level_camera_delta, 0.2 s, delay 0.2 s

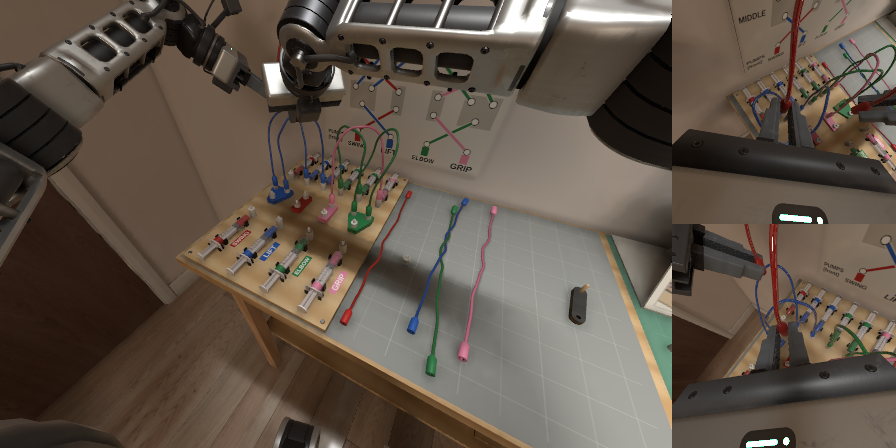R -69 159 467, -23 65 72, 95 0 30, 12. L -131 158 568, 73 65 23, 30 0 -95, 12. Base. Head 13 43. Camera 379, 0 68 73, 100 0 0

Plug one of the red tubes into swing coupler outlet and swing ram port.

R501609500500500501488 L500608501500500500488 B500500500
